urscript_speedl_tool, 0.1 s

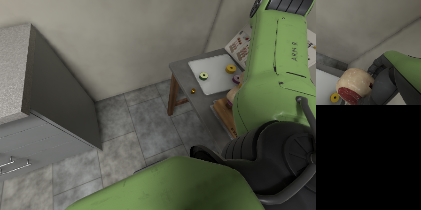R 364 159 596, 21 97 -13, 0 13 99, 48, tips 15 15 124, 21 77 125, 4 77 125, -12 77 121. Base. Camera 654, 0 87 49, 100 0 0

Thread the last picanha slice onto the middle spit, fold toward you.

speedl(in_tool([0.000, 0.000, 0.000, 0.00, 0.00, 0.00]), a=5)
rq_move(168)
set_thumb([0.000, 0.000, 0.000])
set_index([0.000, 0.000, 0.000])
set_middle([0.000, 0.000, 0.000])
set_ring([0.000, 0.000, 0.000])
set_base([-0.216, 0.000, 0.01])
